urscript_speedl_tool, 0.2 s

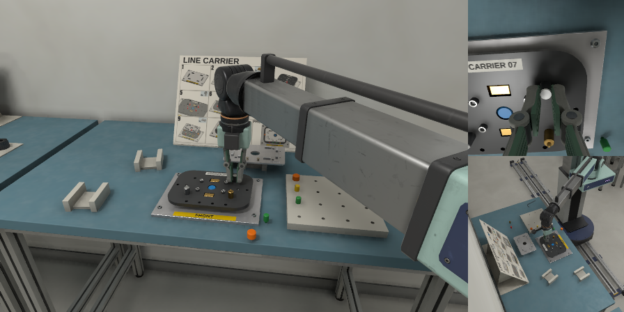R 1 380 631, 0 100 0, 99 0 -17, 11. Base. Camera 1279, 0 46 89, 100 0 0

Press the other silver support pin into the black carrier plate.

speedl(in_tool([0.000, 0.000, 0.000, 0.00, 0.00, 0.00]), a=5)
rq_move(254)
set_base([0.000, 0.000, 0.00])
